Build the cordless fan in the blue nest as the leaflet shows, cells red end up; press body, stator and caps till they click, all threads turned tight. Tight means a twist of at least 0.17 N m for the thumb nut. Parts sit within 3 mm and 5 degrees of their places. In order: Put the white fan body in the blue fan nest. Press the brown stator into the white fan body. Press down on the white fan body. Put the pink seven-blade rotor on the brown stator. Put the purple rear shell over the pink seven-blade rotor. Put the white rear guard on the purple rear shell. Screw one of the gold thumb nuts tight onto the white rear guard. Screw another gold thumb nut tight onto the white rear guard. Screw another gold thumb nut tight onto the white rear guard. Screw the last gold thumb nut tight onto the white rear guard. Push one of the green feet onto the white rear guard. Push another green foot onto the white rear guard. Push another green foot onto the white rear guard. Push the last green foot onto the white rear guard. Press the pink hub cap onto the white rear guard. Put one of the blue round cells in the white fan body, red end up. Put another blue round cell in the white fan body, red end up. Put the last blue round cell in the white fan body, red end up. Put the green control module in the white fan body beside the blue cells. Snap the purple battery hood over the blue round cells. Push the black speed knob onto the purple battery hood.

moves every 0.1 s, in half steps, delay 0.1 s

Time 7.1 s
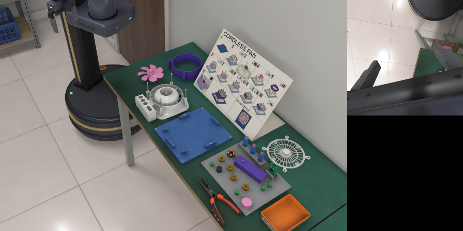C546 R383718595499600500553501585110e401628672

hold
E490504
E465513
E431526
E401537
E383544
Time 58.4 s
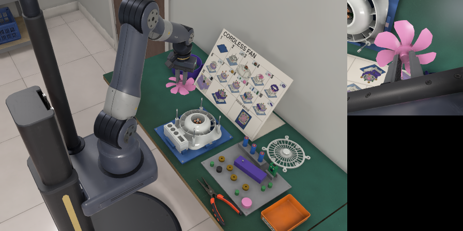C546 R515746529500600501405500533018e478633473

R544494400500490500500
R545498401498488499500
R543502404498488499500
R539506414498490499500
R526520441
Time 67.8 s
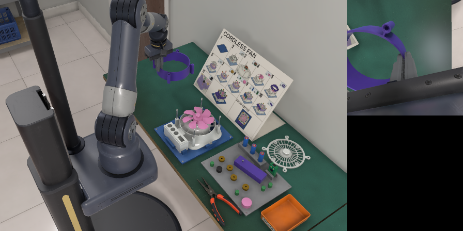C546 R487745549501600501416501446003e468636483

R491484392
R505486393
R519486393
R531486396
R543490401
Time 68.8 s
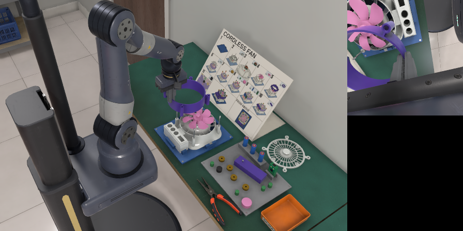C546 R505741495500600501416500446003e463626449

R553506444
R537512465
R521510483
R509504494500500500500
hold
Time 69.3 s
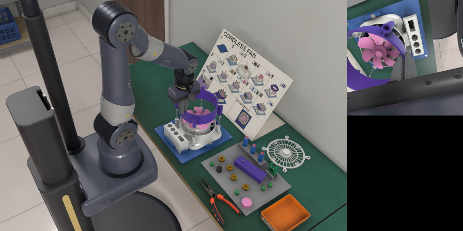C546 R514743486500600500416500446003e465626449

R500498500
R500500500
R500510500501498498500
R502522501
R502528501
R501532498
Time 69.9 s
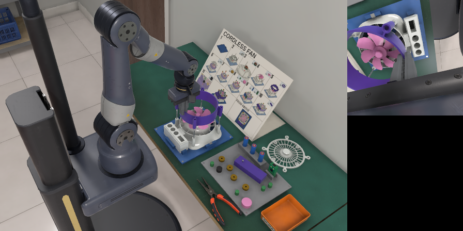C546 R514746487501600500416501445003e468626451

R501538498
R501546498
R500548500
R498542499
R499524497
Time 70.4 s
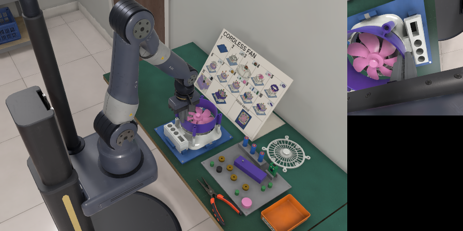C546 R514758487501600500416501445003e478629459

hold
hold
R498500499500500500500
hold
R501500498500500500510
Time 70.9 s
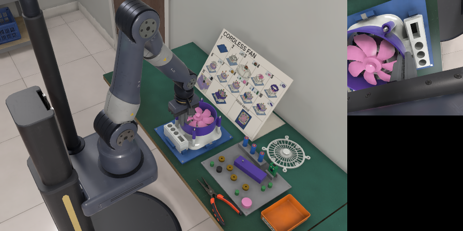C546 R514760487501600500416501445003e478630459

R501498498500500500507
R499498497
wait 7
R500500500
hold
R500500500
R500500500
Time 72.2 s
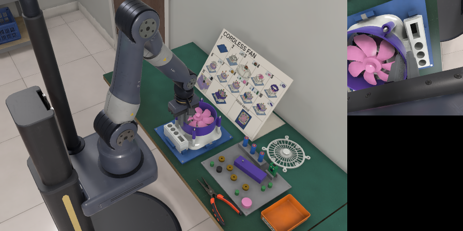C546 R514760487501600500416501445009e478630459

hold
R500496500
R500482500
R504466498500500500530
R523456494500506500500
R549456491500512500500
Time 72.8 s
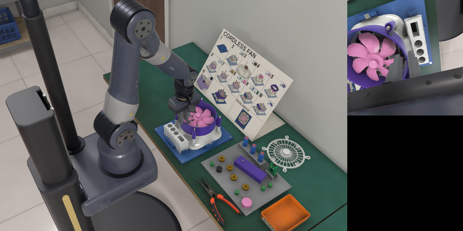C546 R516754486501600500415501447024e474628456

R578470486502518501500
R599486483502522501500
R610498481500526500500
R608502480498526499500
R608510480498522499500
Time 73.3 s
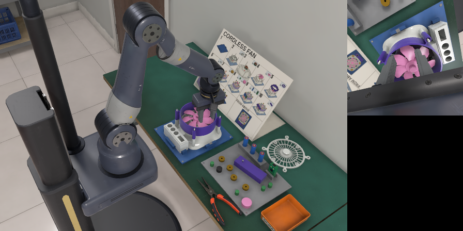C546 R542750482500600501406501466039e487632456

R607516481500518500500
R607522481500524500500
R605524482498530499500
R605524482499528497500
R605522482501526498500
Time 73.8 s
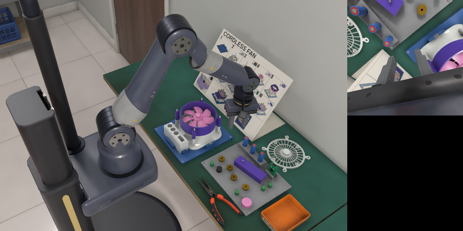C546 R571756477500600500401500488039e508643458

R606524480501526498500
R606524480500524500500
R605522482498524499500
R603522481499526497500
R600524482501528498500
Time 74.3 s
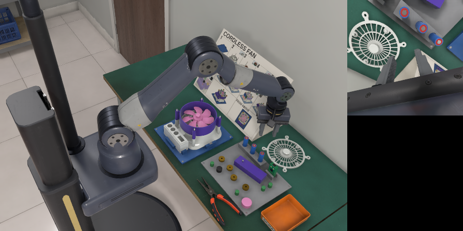C546 R600762472500600500401500512039e527662457

R595524483501528498500
R570524488499518497500
R546522492
R522512495
hold
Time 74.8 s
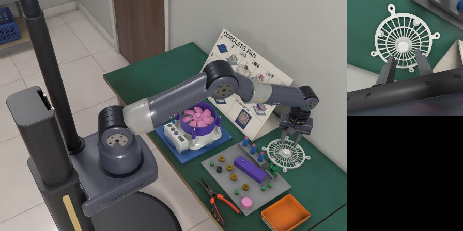C546 R617768468500600500403500526039e538679456

hold
hold
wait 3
R499496502
hold
R497498501
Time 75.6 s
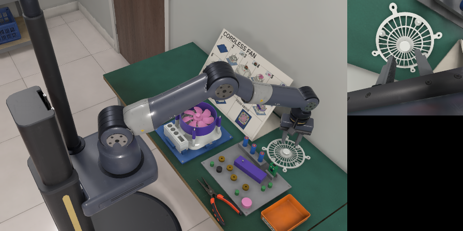C546 R617768469501600500403501526039e538679456

hold
hold
R498520496
R497542493
R499550494
R498546496500502500500
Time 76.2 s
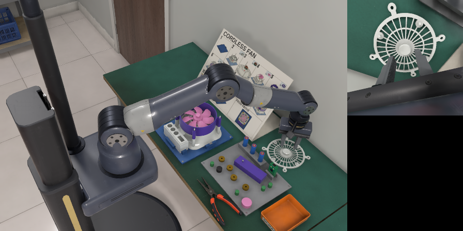C546 R616775468501600500403501526039e540682456

R498540499
R498534499
R500518500
R497506501
hold
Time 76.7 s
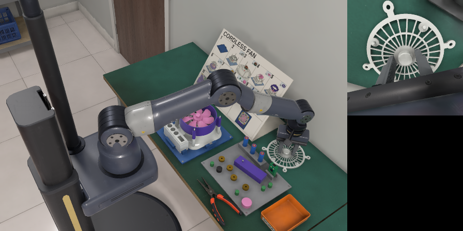C546 R617783468501600500404501527039e541686456

hold
hold
R498498499500500500460
hold
hold
hold
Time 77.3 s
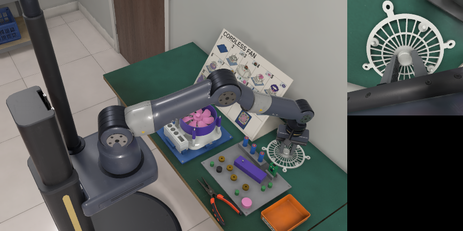C546 R616783468501600500404501527027e541686456

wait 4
R498486499
R498472499
R495452497
R489438495
R470422488
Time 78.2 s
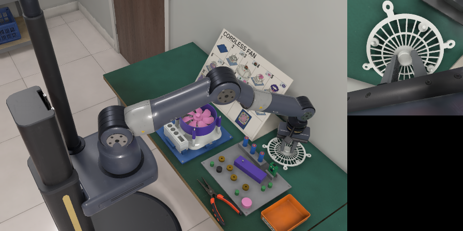C546 R616775467501600500404501527026e539680455

R446420480
R424430474502498501500
R410450473
R401466476499498502500
R397474483
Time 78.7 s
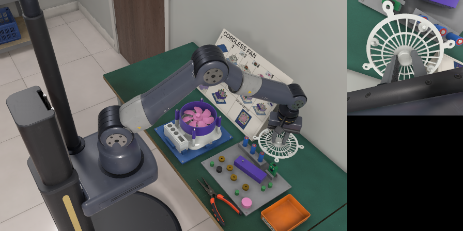C546 R598758462501600501403501526026e523655451

R396476492
R395476501500498500500
R392476509
R394476517499498502500
R399478530
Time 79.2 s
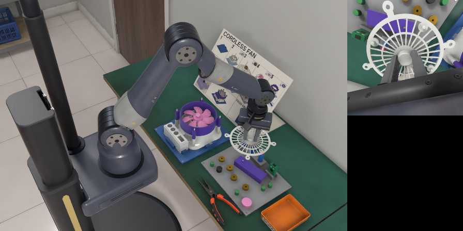C546 R569752462501600500403501524026e502638451

R403478542501498503500
R414484556502498501500
R419490566
R423494574
R428496577500498500500
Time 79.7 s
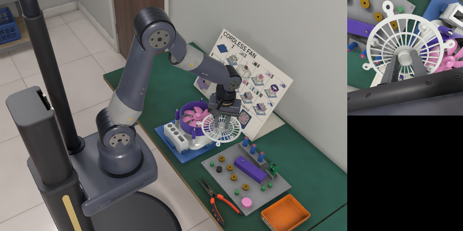C546 R545748476501600500403501523026e486631455

R434498579
R441500576501498503500
R459506559
R476512541502500501500
R490510520
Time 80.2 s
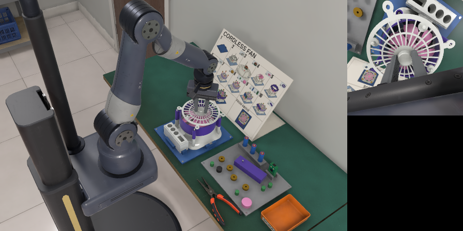C546 R530749495501600500402501522026e481631461

R498504506
hold
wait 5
R501500498
hold
hold
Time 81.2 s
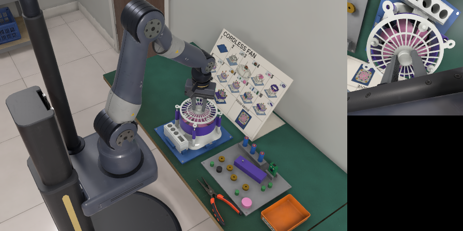C546 R529750497501600500402501522026e482631461

hold
R499510497
R499520497
R499524497
R498520499
R498512499
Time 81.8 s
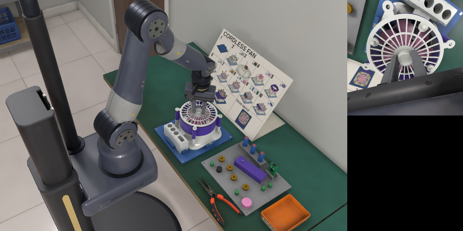C546 R529755497501600500402501522026e484632463

hold
hold
R501500498500500500510
R501498498500500500508
hold
hold
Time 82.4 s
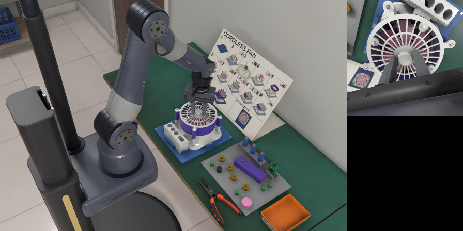C546 R529755497501600500402500522034e485632463

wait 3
R500486500
R502472497
R510466480500494500500
R520466463500480500500
R531478444500450500500
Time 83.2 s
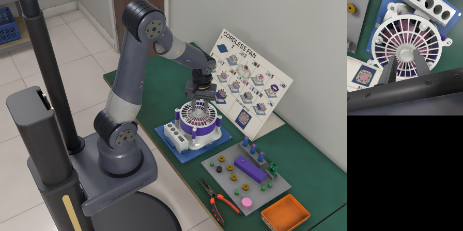C546 R531749494501600500402500518034e481630459

R541494429500422500500
R546512422500418500500
R547524421500424500500
R545546424500432500500
R541566429499432497500
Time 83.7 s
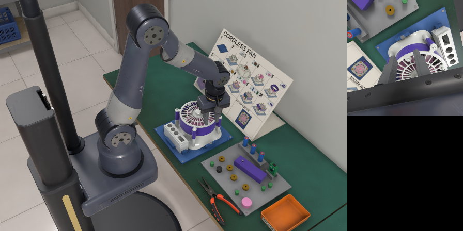C546 R542751474500600501411500454034e489632453

R536574433499428497500
R531570441499432497500
R523558458498458499500
R516544472498484499500
R507522485
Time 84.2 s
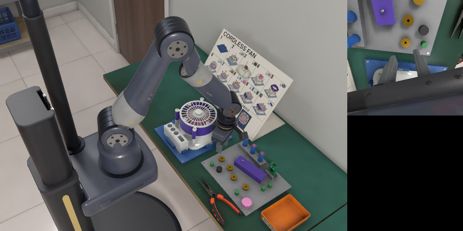C546 R551769459500600500446500416034e506640451

R501506496
hold
R500500500
R500502500500502500500
R500516500500504500500
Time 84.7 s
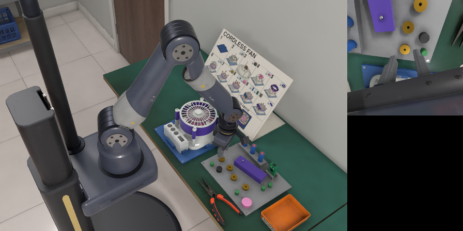C546 R552771458501600500446500416034e507641451

R500530500500508500500
R500536500
R500536500500504500500
R500532500
R500526500
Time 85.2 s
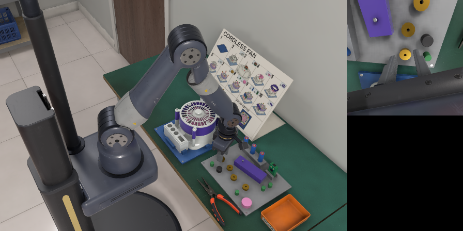C546 R552779459500600500442500418034e514646452

R498514499
hold
hold
R498500499500500500466
hold
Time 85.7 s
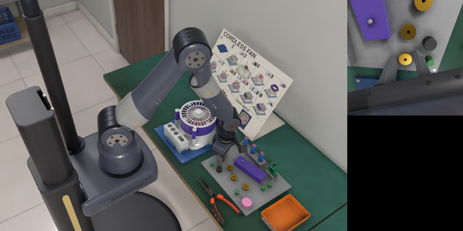C546 R552782459500600500442500418030e515648452

hold
hold
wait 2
R500486500
R500472500
R495454504
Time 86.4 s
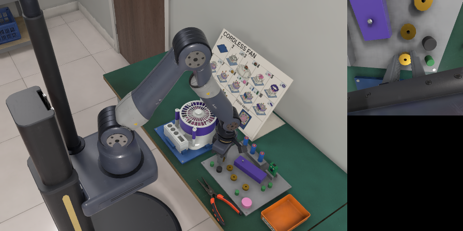C546 R552780459500600500442500418022e513646452

R489438510500498500500
R477422521500484500500
R465414532500468500500
R458410539500460500500
R453416543502460501500
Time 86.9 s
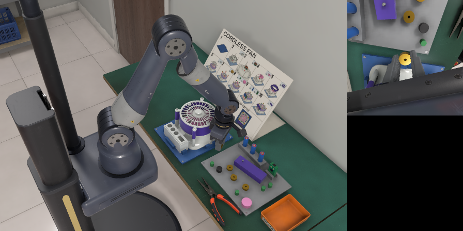C546 R546761464501600500456500410022e493634452

R445432552502466501500
R436450561502468501500
R430468567499450502500
R427480569499432502500
R424484572502428501500
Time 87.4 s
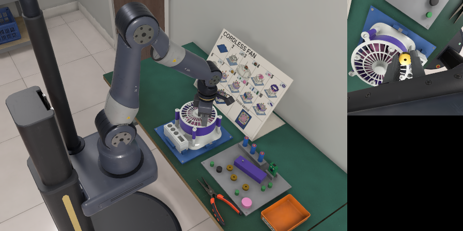C546 R529746480501600499496499400022e475628453

R425486571502434501500
R431488565502436501500
R441490557502438501500
R455498544501458503500
R467506533
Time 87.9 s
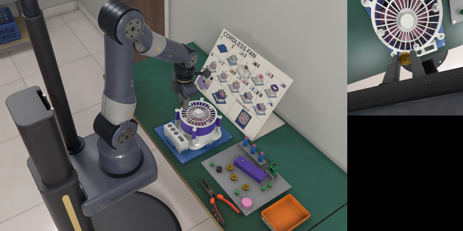C546 R511743498501600500553499415022e467627454

R482508517
hold
hold
hold
R502518501
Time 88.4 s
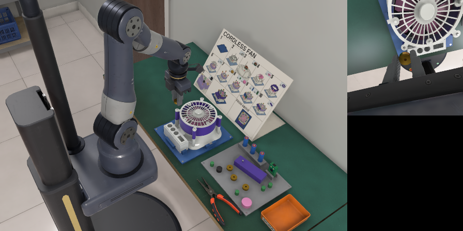C546 R508744501500600500556500417022e468627455

R501538503
R499540502
R500528500501500498500
R501522498
R501518498
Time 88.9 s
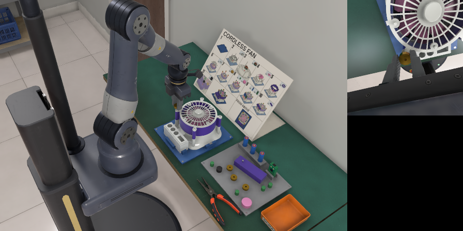C546 R508752502501600500556500417022e473629461

hold
hold
hold
R499500497500548500500
R499500497500598500500
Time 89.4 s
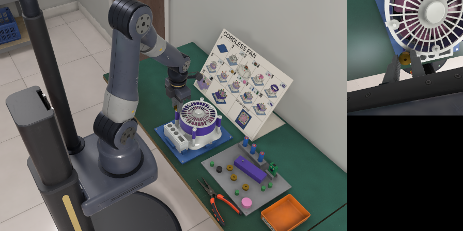C546 R508754502501600500543500410022e473629462

R499500497500616500500
R500500500500616500500
R500500500500616500500
R500500500500618500500
R500500500500618500500
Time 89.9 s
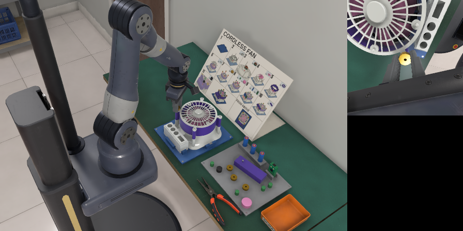C546 R508754502501600500439500421022e473629462

R500500500500618500500
R500500500500616500500
R500500500500616500500
R500500500500618500500
R502500501500618500500
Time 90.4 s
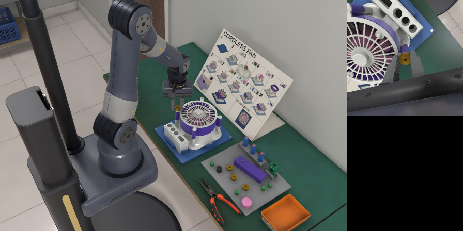C546 R508754502501600500402501519022e473629462

R502500501500618500500
R502500501500618500500
R503500499500616500500
R503500499500618500500
R503500499500618500500
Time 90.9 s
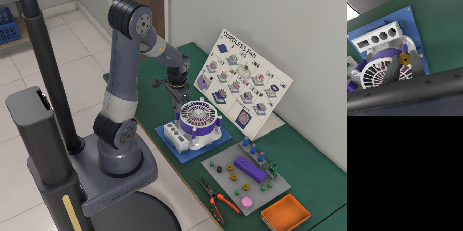C546 R508754502500600500473500596022e473629462

R503500499500618500500
R503500499500616500500
R503500499500616500500
R503500499500618500500
R501500498500618500500
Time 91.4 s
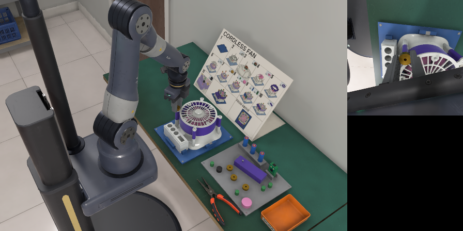C546 R508754502500600500574499568022e473629462

R501500498500620500500
R501500498500618500500
R501500498500616500500
R501500498500610500500
R501500498500568500500
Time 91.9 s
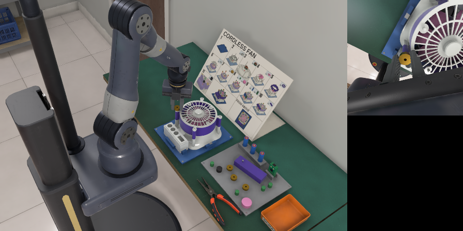C546 R508754502501600501594500466022e473629462

R501500498500526500500
hold
hold
R499500497500498500510
R499500497500498500509
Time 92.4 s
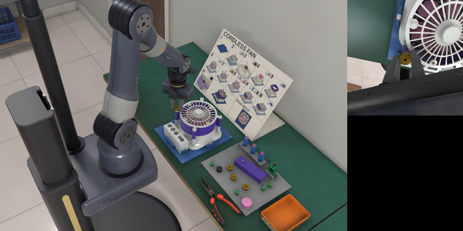C546 R508754502501600500590500456027e473629462

R501500498500500500500
hold
R500500500500492500500
R498500499500454500500
R499500497500412500500
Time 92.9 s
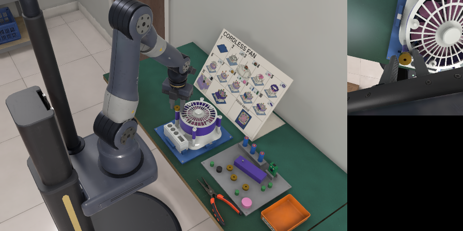C546 R508754502501600500595499470031e474629462

R501498498500392500500
R501498498500388500500
R500500500500388500500
R498500499500388500500
R501500498500388500500
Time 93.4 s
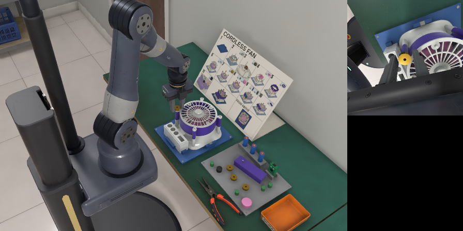C546 R508754502501600500575499566031e473629462

R501498498500386500500
R501498498500388500500
R498500499500388500500
R499500497500388500500
R501500498500388500500
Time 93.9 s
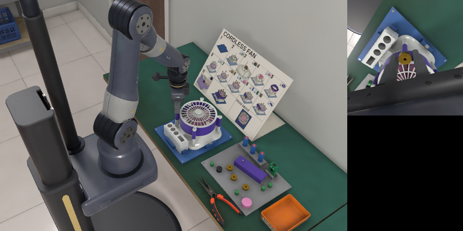C546 R508754502501600500478500598031e473629462

R501500498500388500500
R500500500500388500500
R500498500500388500500
R500498500500388500500
R499500497500388500500
